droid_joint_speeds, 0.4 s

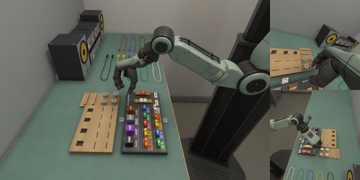R joints 73 8 109 -13 -81 33, 217 -526 102, 13 -3 -99, -26 -97 -1, 32, tips 19 30 149, 31 81 150, 8 82 150, -13 48 80. Torso joints 754. Base. Camera 692 -286 525, -72 -29 -63, -39 92 2

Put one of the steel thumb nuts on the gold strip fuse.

[0.14, 0.12, -0.16, 0.41, 0.12, -0.88, 0.74, 0.000, 0.003, 0.002, 0.000, 0.000, 0.001, 0.000, -0.003, 0.002, 0.000, 0.000, 0.002, 0.000, 0.000, 0.000, 0.000]
